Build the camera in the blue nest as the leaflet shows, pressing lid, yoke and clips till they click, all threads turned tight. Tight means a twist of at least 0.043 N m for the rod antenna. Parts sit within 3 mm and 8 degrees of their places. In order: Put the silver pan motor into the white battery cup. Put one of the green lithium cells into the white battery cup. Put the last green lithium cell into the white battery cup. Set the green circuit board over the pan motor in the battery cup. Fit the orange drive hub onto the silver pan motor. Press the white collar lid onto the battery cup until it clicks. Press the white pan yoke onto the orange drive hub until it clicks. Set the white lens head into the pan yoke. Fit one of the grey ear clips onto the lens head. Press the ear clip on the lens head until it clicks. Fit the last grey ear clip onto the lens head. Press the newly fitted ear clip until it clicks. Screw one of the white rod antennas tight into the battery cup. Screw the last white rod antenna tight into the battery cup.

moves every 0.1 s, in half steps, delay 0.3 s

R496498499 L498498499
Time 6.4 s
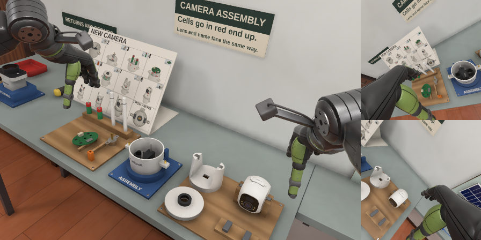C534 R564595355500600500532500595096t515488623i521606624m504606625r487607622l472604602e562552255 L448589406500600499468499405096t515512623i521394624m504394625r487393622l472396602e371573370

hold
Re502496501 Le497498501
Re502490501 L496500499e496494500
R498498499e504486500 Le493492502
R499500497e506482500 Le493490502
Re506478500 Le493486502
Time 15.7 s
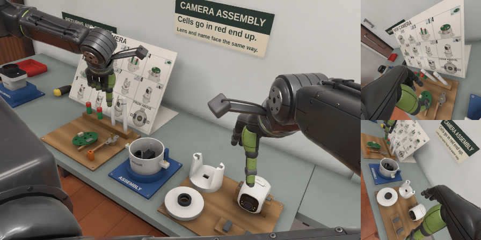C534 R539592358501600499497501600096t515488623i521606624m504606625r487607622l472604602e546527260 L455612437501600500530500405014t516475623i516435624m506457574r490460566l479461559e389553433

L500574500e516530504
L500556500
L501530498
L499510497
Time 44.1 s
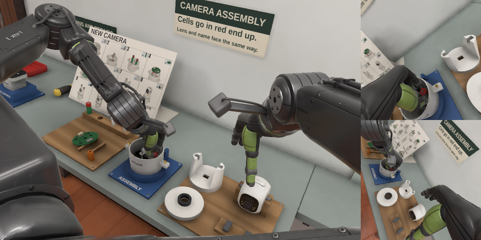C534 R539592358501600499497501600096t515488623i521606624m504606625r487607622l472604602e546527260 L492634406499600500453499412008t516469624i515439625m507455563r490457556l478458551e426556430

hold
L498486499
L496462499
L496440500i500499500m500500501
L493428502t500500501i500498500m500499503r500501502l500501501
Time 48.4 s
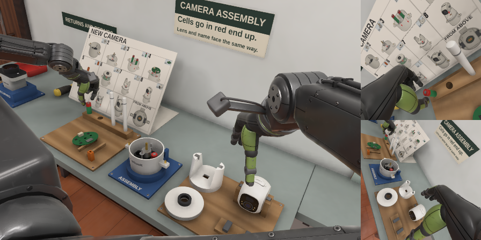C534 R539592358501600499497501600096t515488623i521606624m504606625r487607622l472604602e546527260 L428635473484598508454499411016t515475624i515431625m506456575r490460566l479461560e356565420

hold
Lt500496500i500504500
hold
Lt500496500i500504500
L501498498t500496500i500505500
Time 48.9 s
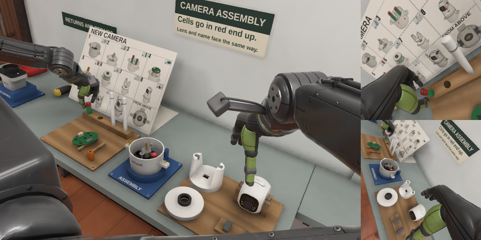C534 R539592358501600499497501600096t515488623i521606624m504606625r487607622l472604602e546527260 L428636473484598508454500411017t515475624i515431625m506456575r490460566l479461560e356565421

Li500505500
L499498497t500497500i500505500
L499498497t500497500i501505500
Lt500499499i500503499
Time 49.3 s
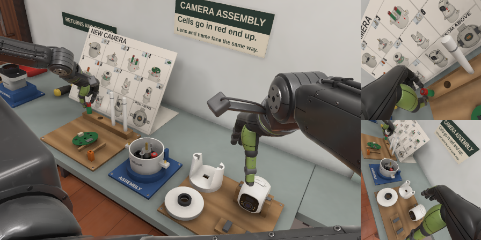C534 R539592358501600499497501600096t515488623i521606624m504606625r487607622l472604602e546527260 L428637473484598508454500411009t515470624i515436625m506457574r490460566l479461560e356565421

Lt500493498i501507497m500500498r500500499l500500499
Lt501488496i502512495m500500497r500500497l501500497
Lt501486496i502512496
Lm500500497r500500497
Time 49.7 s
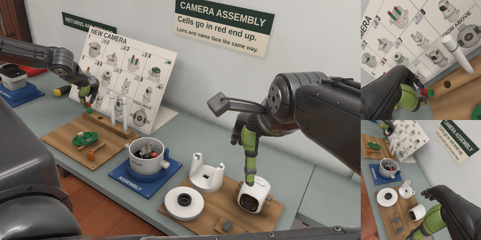C534 R539592358501600499497501600096t515488623i521606624m504606625r487607622l472604602e546527260 L428637473484598508454500411007t515470624i515439626m506457574r490460566l479461560e356565421

L501492498m500500497r500500497l501500498
L499476497t502487496m500500497l500500498
L500456496m500500497r500500497l500500498
L501442487m500500497r500500497l500500498
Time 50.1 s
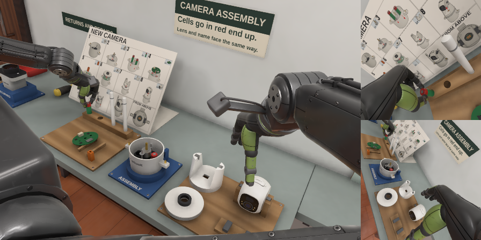C534 R539592358501600499497501600096t515488623i521606624m504606625r487607622l472604602e546527260 L428637473484598508454499411005t515468624i516440625m506456571r490460563l479461557e356565421

L503436475
L505434453i502512496m500500497r500499497l500499498
L508436430
L512438419
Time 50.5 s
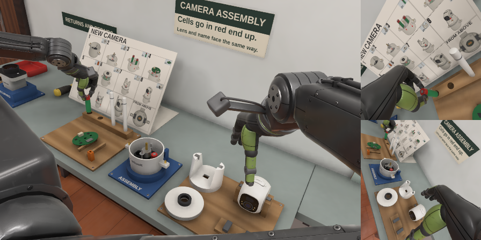C534 R539592358501600499497501600096t515488623i521606624m504606625r487607622l472604602e546527260 L428628472485598508454500411005t515468624i516440625m506456567r490460559l479461554e354565419

L518442415m500499497r499499499l500499499
L536452418
L554466422e548466531
L571478429r500498499l500499499
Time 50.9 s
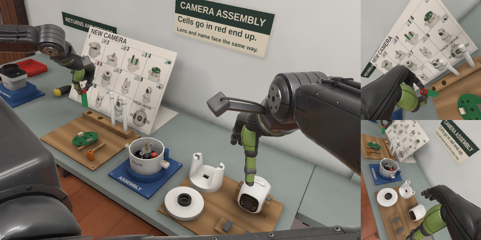C534 R539592358501600499497501600096t515488623i521606624m504606625r487607622l472604602e546527260 L431614458485599508454500411005t515468624i516440625m506456565r490459557l479460552e351565417

L579488434
L581496435
L581494435
L581494435
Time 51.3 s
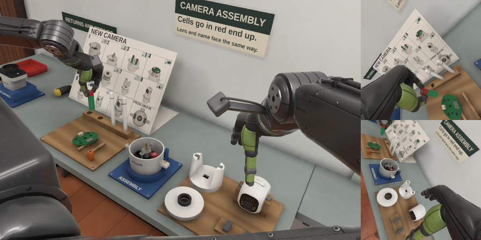C534 R539592358501600499497501600096t515488623i521606624m504606625r487607622l472604602e546527261 L443608442484598508454500411006t515468624i516440625m506455563r490458556l478458551e360558423

L582494437e619462520
L582494437e620464510
L580496439500502500500e615476502
L572508442e607488494
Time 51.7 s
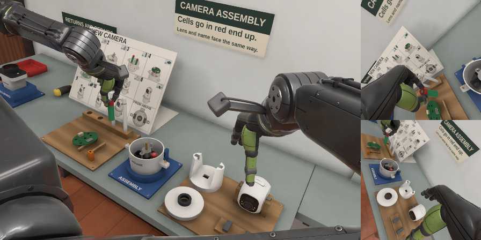C534 R539592358501600499497501600096t515488623i521606624m504606625r487607622l472604602e546527260 L461607428484598508454499411006t515468624i516440625m506455563r490457556l478458551e383550431

L560520450e594498491
L537530471
L512536492
L497524501
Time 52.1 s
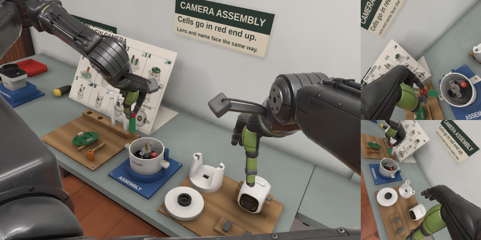C534 R539592358501600499497501600096t515488623i521606624m504606625r487607622l472604602e546527260 L476608417483598508453499412006t515468624i516440625m506455563r490457556l478458551e408544432

hold
hold
hold
hold
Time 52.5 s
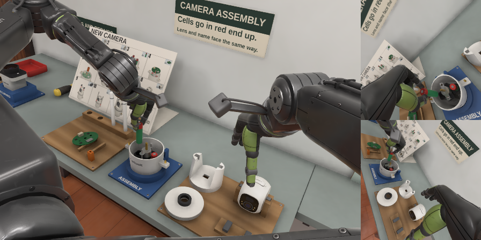C534 R539592358501600499497501600096t515488623i521606624m504606625r487607622l472604602e546527260 L481615414483598508453499412006t515468624i516440625m506455563r490457556l478458551e416547431

hold
L496498500
hold
hold
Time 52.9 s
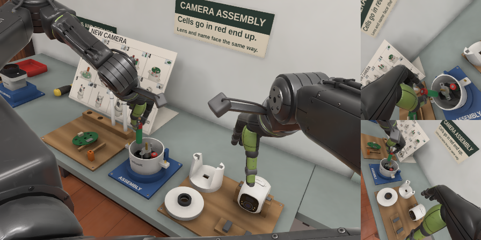C534 R539592358501600499497501600096t515488623i521606624m504606625r487607622l472604602e546527260 L481615414484598508453499412006t515468624i516440625m506455563r490457556l478458551e416547431

hold
L499502497501498498500
L497506497503498497500t503488497
L497516497
L499524497
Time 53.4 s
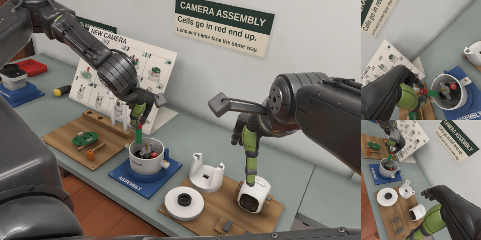C534 R539592358501600499497501600096t515488623i521606624m504606625r487607622l472604602e546527260 L480615414484598508453499412006t515468624i516440625m506455563r490457556l478458551e416547431

L498530499
L498530499
L498524499
L498516499
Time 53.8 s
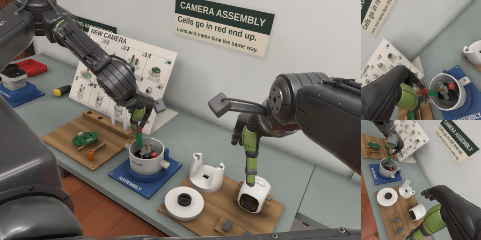C534 R539592358501600499497501600096t515488623i521606624m504606625r487607622l472604602e546527260 L480618413485598509454501411006t517468624i516440625m506455563r490457556l478458551e417549432

L498512499
L498510499
L498508499
L498508499
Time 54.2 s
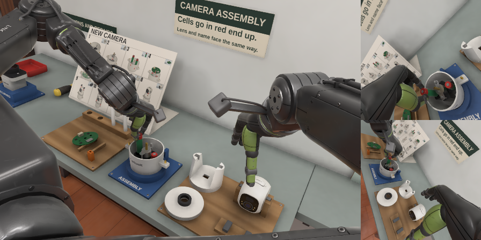C534 R539592358501600499497501600096t515488623i521606624m504606625r487607622l472604602e546527260 L480624414485598509454501411006t517468624i516440625m506455563r490457556l478458551e418553432

Le505498498
hold
hold
hold
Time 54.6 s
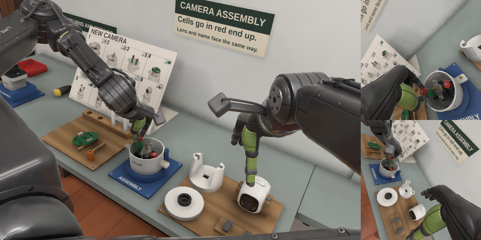C534 R539592358501600499497501600096t515488623i521606624m504606625r487607622l472604602e546527260 L481626414485598509454502411006t516468624i516440625m506455563r490457556l478458551e419554432

L496494499
L496484499
L498476499
L496470499t501487496
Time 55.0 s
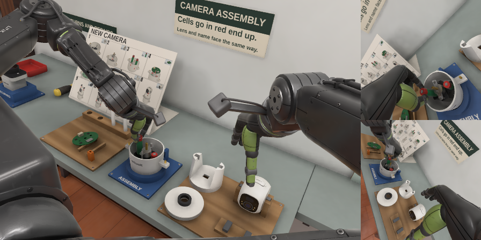C534 R539592358501600499497501600096t515488623i521606624m504606625r487607622l472604602e546527260 L481626414485598509454501411006t516468624i516440625m506455563r490457556l478458551e419553432

L496470499
L496470499
L498472499
L498474499
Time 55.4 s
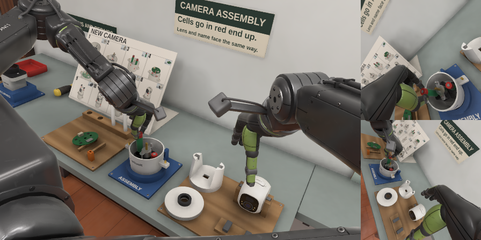C534 R539592358501600499497501600096t515488623i521606624m504606625r487607622l472604602e546527260 L481622414485598509454501411006t517468624i516440625m506455563r490457556l478458551e418551432

hold
L498492499
hold
L498498499
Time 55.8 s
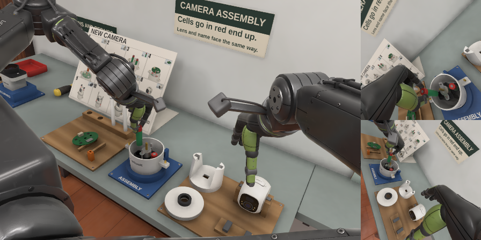C534 R539592358501600499497501600096t515488623i521606624m504606625r487607622l472604602e546527260 L480616413485598509454501411006t516468624i516440625m506455563r490457556l478458551e417548432

hold
Lt500487496
hold
L499500497
hold
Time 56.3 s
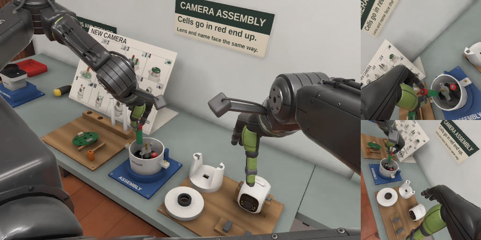C534 R539592358501600499497501600096t515488623i521606624m504606625r487607622l472604602e546527260 L480615414485598509454501411006t516468624i516440625m506455563r490457556l478458551e416548431

hold
hold
L496500499499500502500
L496504499
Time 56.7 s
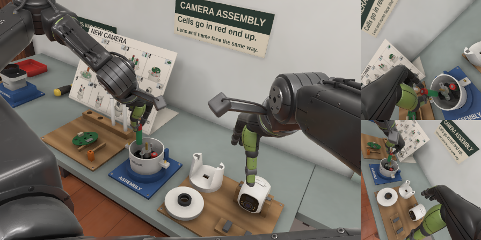C534 R539592358501600499497501600096t515488623i521606624m504606625r487607622l472604602e546527260 L481616413485598509454501411006t515468624i516440625m506455563r490457556l478458551e417548431

L498514499
L498522499
L498526499e506512502
L498528499e506510502
L498522499e506508500
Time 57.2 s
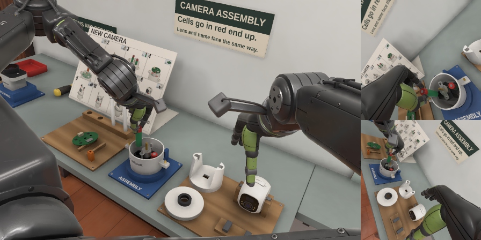C534 R539592358501600499497501600096t515488623i521606624m504606625r487607622l472604602e546527260 L480618413484598509454500411006t515468624i516440625m506455563r490457556l478458551e417549432

L498514499
L498510499
L498508499
L498508499
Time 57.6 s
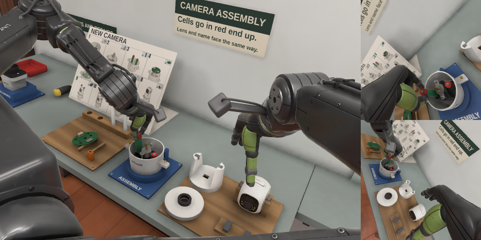C534 R539592358501600499497501600096t515488623i521606624m504606625r487607622l472604602e546527260 L480624413484598509454500411006t515468624i516440625m506455563r490457556l478458551e419551432

L498508499
hold
hold
hold
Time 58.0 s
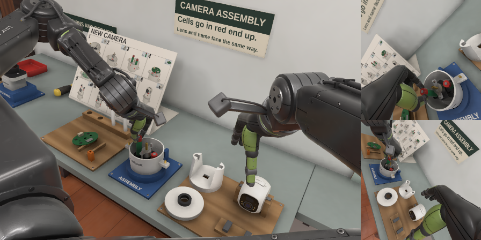C534 R539592358501600499497501600096t515488623i521606624m504606625r487607622l472604602e546527260 L480626413484598509454500411006t515468624i516440625m506455563r490457556l478458551e419553432

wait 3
L496496500
hold
L498498499
hold
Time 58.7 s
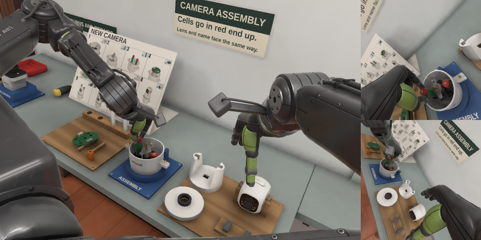C534 R539592358501600499497501600096t515488623i521606624m504606625r487607622l472604602e546527260 L480626413484598509454500411006t515468624i516440625m506455563r490457556l478458551e420553432

L498500499
L498508499
L498518499
L498524499
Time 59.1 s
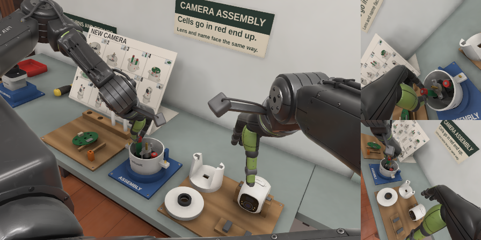C534 R539592358501600499497501600096t515488623i521606624m504606625r487607622l472604602e546527260 L480626413484598509454500411006t515468624i516440625m506455563r490457556l478458551e419553432

L496524499
L499522497
L499518497
L498510499
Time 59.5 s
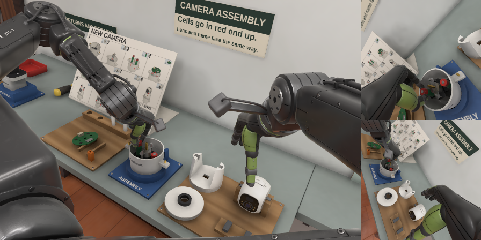C534 R539592358501600499497501600096t515488623i521606624m504606625r487607622l472604602e546527260 L480630414484598509454500411006t515468624i516440625m506455563r490457556l478458551e420555432

hold
hold
hold
Lt501494498i501506498
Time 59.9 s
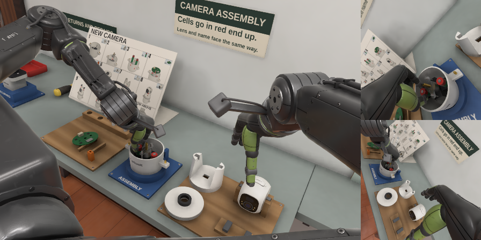C534 R539592358501600499497501600096t515488623i521606624m504606625r487607622l472604602e546527260 L480634413484598509454500411006t515468624i516440625m506455563r490457556l478458551e421558432

Lt501500500i500501500
Lt500502500i500498500
Lt500502500i500497500
hold
Lt500501500
Li500499500m500500502r500501502l500501501
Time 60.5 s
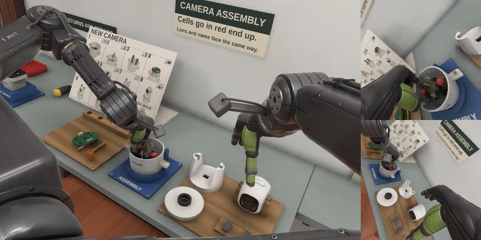C534 R539592358501600499497501600096t515488623i521606624m504606625r487607622l472604602e546527260 L480634413484598509454500411009t516470624i516438625m506455563r490457556l478458551e421558432

Li499499500m500503504r500503503l501502505
L498486499t499501500i499498500m500500505r500501505l500501503
L498464499m500502506r500501503l501502506
L498444499m500500507r500499505e490464498
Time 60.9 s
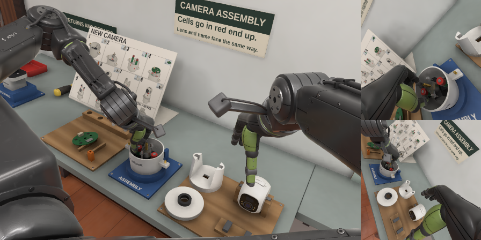C534 R539592358501600499497501600096t515488623i521606624m504606625r487607622l472604602e546527260 L480634413484598509454500411010t516471624i516436625m506455563r490458557l478458551e421558432

L496432499r500501505e489456496
L496434499m500499504r500501505l500500502
L498444499
L498462499l500500501
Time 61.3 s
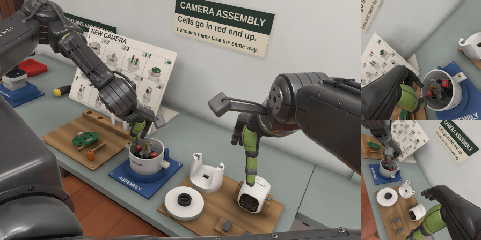C534 R539592358501600499497501600096t515488623i521606624m504606625r487607622l472604602e546527260 L480626413484598509454500411011t515472624i515434625m507457571r490459562l479461558e419554432

L498482499
hold
L498498499
hold
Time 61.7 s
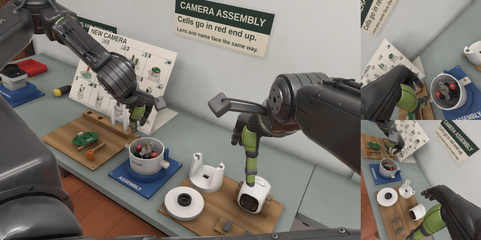C534 R539592358501600499497501600096t515488623i521606624m504606625r487607622l472604602e546527260 L480616413484598509454500411011t515472624i515434625m507457574r490460566l478461559e417548431

Lt500501501i500498501
Lt500509502i499489502
Lt500523502i499474501
Lt500534499i500466498
Lt500532497i501471496
Li501484497
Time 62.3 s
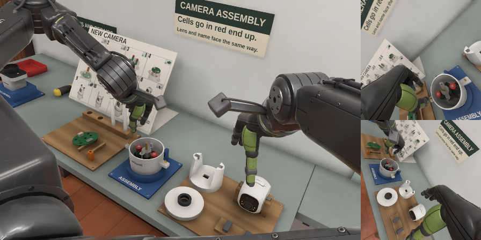C534 R539592358501600499497501600096t515488623i521606624m504606625r487607622l472604602e546527260 L480615413484598509454500411019t515476625i515428627m507456574r490460566l478461559e417547431

hold
hold
hold
L478500513497502497500t500489502i500512502
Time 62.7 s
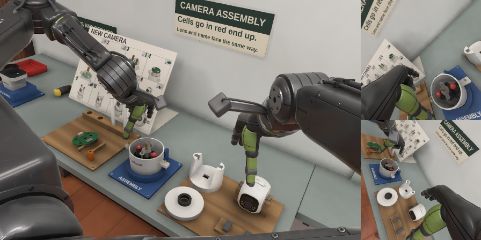C534 R539592358501600499497501600096t515488623i521606624m504606625r487607622l472604602e546527260 L480615413484598509454500411071t515511623i515395624m507456574r490460566l478461559e417547431

L457500528495506492500
L434502543491508486500t500486501i500514500
L420504552490508481500t500490497i500511492e344528498
L412508556488508480500t500491493i500511487e324534479
L414512557488510482500t500490486i501511483
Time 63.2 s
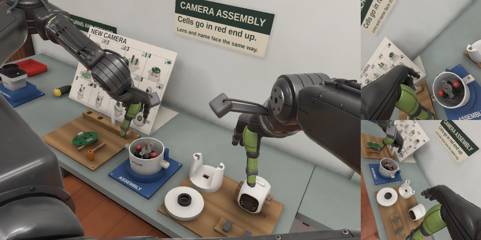C534 R540592358501600500497500600096t515488623i521606624m504606625r487607622l472604602e546527260 L476616416487599507452500412059t515504625i515404626m507456574r490460566l478461559e408549433

L415522553491510486500t501490485i501510489
L417532549492510488500t501489488i501510495
L421542544493512491500t501488494i501510499
L425550539495514492500i501505500
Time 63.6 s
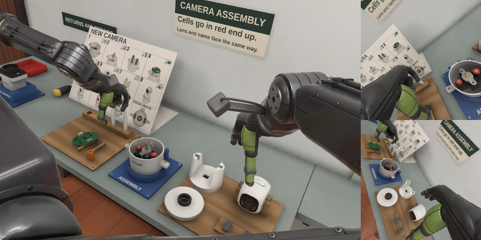C534 R539592358501600499497501600096t515488623i521606624m504606625r487607622l472604602e546527260 L459618428501600498446499416038t515491618i515419613m507456574r490460566l478461559e372557429

L426556536494514493500t501496499i501504500
L429558533496512494500
L437560529496510494500i500501500
L448560523498510495500t500498500
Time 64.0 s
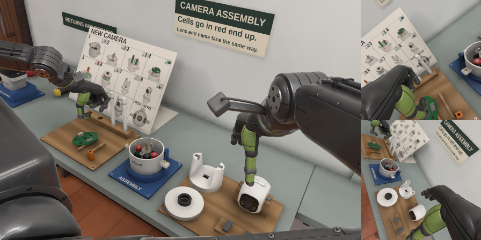C534 R539592358501600499497501600096t515488623i521606624m504606625r487607622l472604602e546527260 L443627437508599492438499421018t516477607i517431608m507456574r490460566l478461559e348567414

L468552516499506497500t500501500i500501500
L484540507500504500500t500498499i501504498m500500499r500500499l501500499
L496522500500502500500t500499500i500501500m500500501r500500499l501500500
Lt500495499i500503499m500500499r500500498l500500499
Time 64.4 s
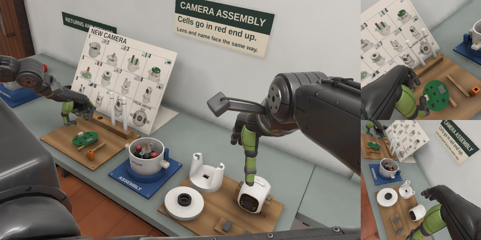C534 R539592358501600499497501600096t515488623i521606624m504606625r487607622l472604602e546527261 L429640444512599488432499427017t517476606i517432608m507456574r490460566l478461559e339569405

Lt500499501i499498501m500500501r500500501l500500501
Lr500500501
hold
hold
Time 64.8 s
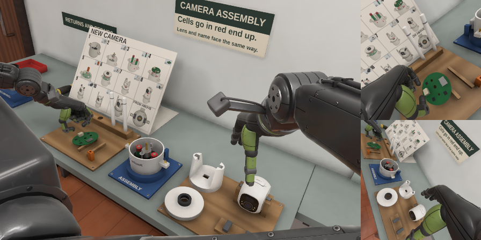C534 R539592358501600499497501600096t515488623i521606624m504606625r487607622l472604602e546527261 L427646445512598487431499428014t517474606i518435607m507456574r490460565l479461559e340569405

L501496496i500499500
L503496497
hold
L501498498
hold
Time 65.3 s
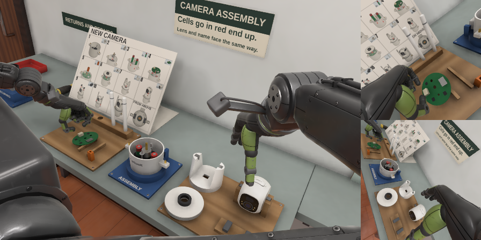C534 R539592358501600499497501600096t515488623i521606624m504606625r487607622l472604602e546527261 L427646445512598488431499428014t517474607i517433608m507456574r490460566l479461560e340569405

hold
L501512496
L502526494500498500500
L502530494
L501526496
L501514498
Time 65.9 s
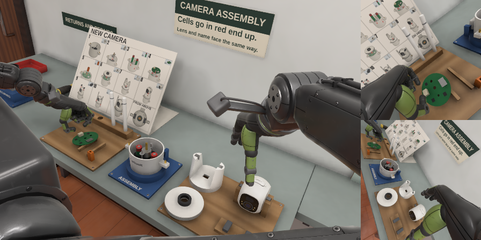C534 R539592358501600499497501600096t515488623i521606624m504606625r487607622l472604602e546527261 L427647445512598488431499427014t517474607i517432608m507456574r490460566l479461560e341569406

hold
L499500497
hold
Lt500495500i500504501
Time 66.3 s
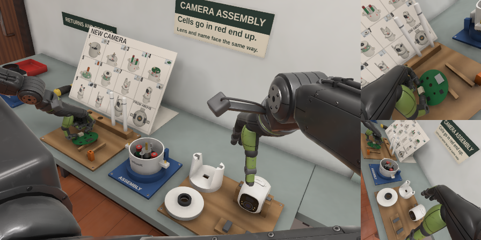C534 R539592358501600499497501600096t515488623i521606624m504606625r487607622l472604602e546527261 L428653445512598488432499427014t517474607i517433607m507456574r490460566l479461560e343569409

L497500497501498498500
Li500504501
L497500497501500498500i501505500
Li501505500
Lt500504499i500505500
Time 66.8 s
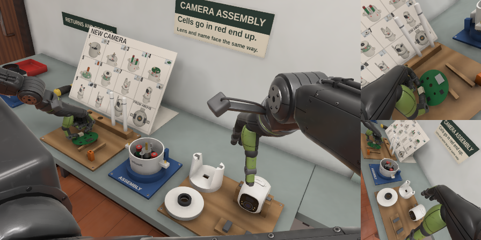C534 R539592358501600499497501600096t515488623i521606624m504606625r487607622l472604602e546527261 L428653445513598488432500427010t517470607i518435608m507456574r490460566l479461560e343569409

Lt500504500i500502501
Lt501498499i500501499m500500499r500500499l500500499
Lt501494498i501503498m500500497r500500497l500500498
Lt501492497i501504497l501500497
